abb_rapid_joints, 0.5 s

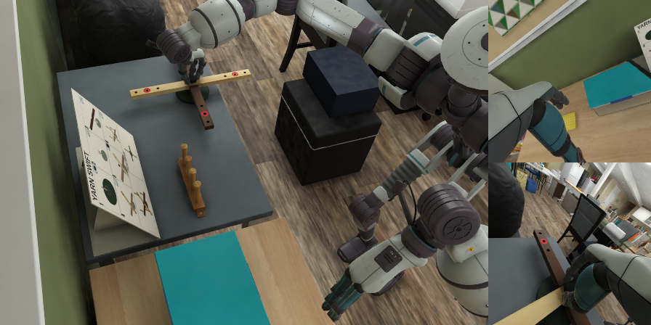R joints 152 74 -129 80 86 -115 158, 576 -748 79, 0 -1 -100, -92 -38 1, 21, tips 22 37 153, 33 76 154, 9 81 155. L joints 110 41 -37 105 57 -111 41, 765 235 344, -1 0 -100, -100 0 1, 119, tips 22 14 152, 30 -130 154, 6 -130 154. Torso joints 331. Base. Camera 1218 364 1210, -40 -47 -78, -82 57 8
T_ROB_R: MoveAbsJ [152.4,74.2,-129.3,80.0,85.8,-114.9,158.0], vmax, fine, tool0;
T_ROB_R: g_MoveTo 21.0;
T_ROB_R: Set_thumb [22.3,37.2,152.7];
T_ROB_R: Set_index [33.0,75.9,153.7];
T_ROB_R: Set_middle [8.9,81.4,154.7];
T_ROB_L: MoveAbsJ [110.1,40.8,-37.0,105.3,57.2,-110.6,40.9], vmax, fine, tool0;
T_ROB_L: g_MoveTo 119.0;
T_ROB_L: Set_thumb [21.5,13.6,151.9];
T_ROB_L: Set_index [29.9,-129.6,153.6];
T_ROB_L: Set_middle [5.8,-130.1,154.5];
Set_torso [331.3];
Set_base [0.0,0.0,0.0];

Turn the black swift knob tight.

T_ROB_R: MoveAbsJ [153.3,73.4,-130.9,78.7,88.1,-115.1,160.3], vmax, fine, tool0;
T_ROB_R: g_MoveTo 7.4;
T_ROB_R: Set_thumb [21.9,41.2,152.2];
T_ROB_R: Set_index [33.0,73.7,153.0];
T_ROB_R: Set_middle [9.2,77.9,153.8];
T_ROB_L: MoveAbsJ [110.2,40.8,-37.0,105.3,57.3,-110.7,40.9], vmax, fine, tool0;
Set_base [0.0,0.1,0.0];
